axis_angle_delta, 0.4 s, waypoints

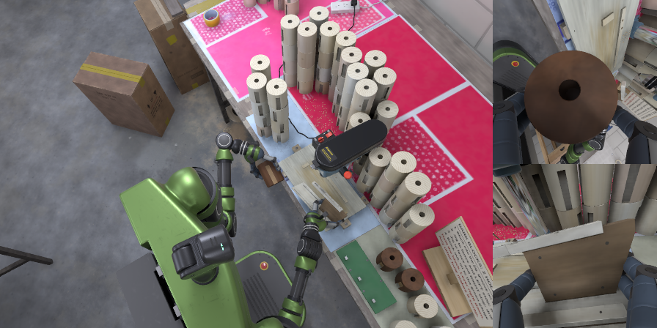R 517 93 834, 86 14 -48, 11 -99 -8, 77, tips 0 -50 146, 12 48 146, -12 41 145. L 377 365 881, 24 -66 -72, 74 -36 58, 74, tips 0 45 145, 12 -48 146, -12 -45 146. Base. Camera 153 -191 2319, 10 41 -91, 86 -49 -13

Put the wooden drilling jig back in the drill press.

right position: -0.3 1.4 -0.9; rotation: 0.24 -0.95 -0.22 18.2; gripper: 6.3; thumb: 0.0 3.0 -0.4; index: 0.0 -2.5 -0.1; middle: 0.0 -2.2 -0.2
left position: 0.0 0.0 0.1; gripper: 6.0; thumb: 0.0 -3.2 -0.6; index: 0.0 2.9 -0.4; middle: 0.0 2.6 -0.5
base: 0.0 0.0 0.0
